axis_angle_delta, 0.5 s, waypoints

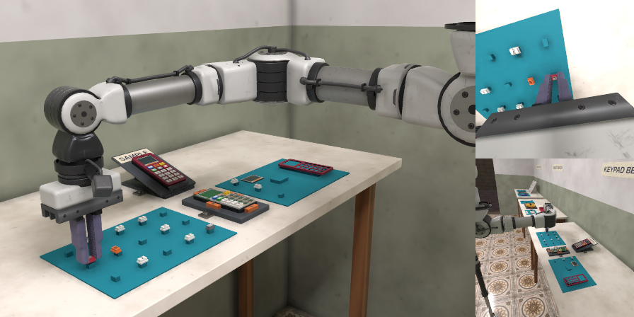R 699 354 29, 0 0 -100, 1 100 0, 12. Base. Camera 75 740 386, 61 -74 -29, -77 -64 -1

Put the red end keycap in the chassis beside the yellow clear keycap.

position: 0.0 -5.7 3.2; gripper: 1.0
